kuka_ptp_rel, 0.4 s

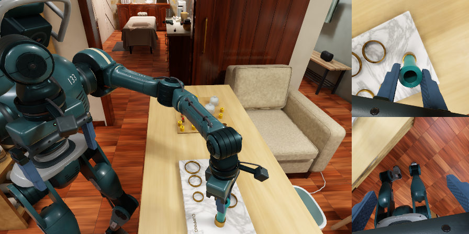R joints 124 42 -88 114 -57 101 -104, 341 -142 331, 0 0 -100, 0 -100 0, 110. L joints 86 6 -81 47 75 -88 36, 628 62 127, 14 1 -99, -8 -100 -2, 32. Torso joints 419. Base. Camera 667 -290 637, -39 72 -57, 88 48 0

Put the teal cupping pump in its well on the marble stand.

R: PTP_REL {A1 -0.08, A2 0.04, A3 -0.05, A4 0.14, A5 -0.10, A6 -0.12, A7 0.04}
L: PTP_REL {A1 -0.65, A2 0.10, A3 -2.32, A4 -0.05, A5 1.16, A6 2.17, A7 0.30}
L: GRIP(24.4)
SET_torso({t1 1.0})
